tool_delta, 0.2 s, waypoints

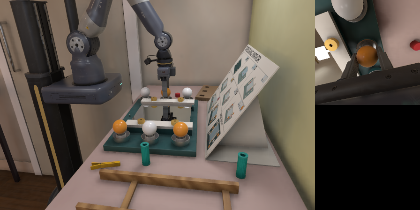R 23 307 910, 1 100 0, 19 0 98, 41. Base. Camera 375, -2 37 93, 100 5 0

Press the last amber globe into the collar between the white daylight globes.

R502500514500501500491 B500500500
